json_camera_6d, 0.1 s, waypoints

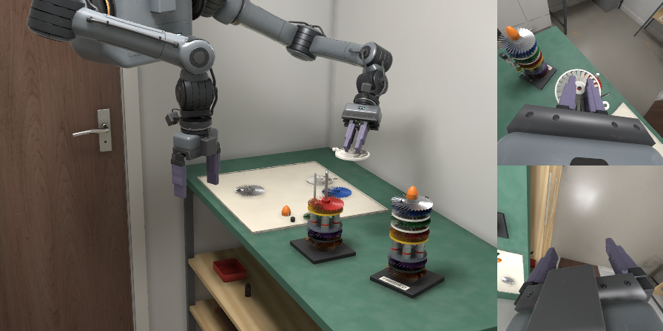R -113 42 1641, 0 94 33, -63 25 -73, 94. L 273 -50 1967, -32 84 -44, -91 -14 40, 19. Base. Camera 893, 0 -94 -33
{"right": {"position": [-0.113, 0.042, 1.641], "rotation": [0.775, 0.212, -0.595, -0.631, 0.254, -0.733], "gripper": 0.094}, "left": {"position": [0.273, -0.050, 1.967], "rotation": [-0.273, -0.530, -0.803, -0.907, -0.136, 0.398], "gripper": 0.019}, "base": [0.000, 0.000, 0.000]}

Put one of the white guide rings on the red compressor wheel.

{"right": {"position": [-0.113, 0.042, 1.641], "rotation": [0.776, 0.212, -0.595, -0.631, 0.254, -0.733], "gripper": 0.094}, "left": {"position": [0.264, -0.052, 1.984], "rotation": [-0.380, -0.556, -0.739, -0.802, -0.200, 0.563], "gripper": 0.000}, "base": [0.000, 0.000, 0.000]}
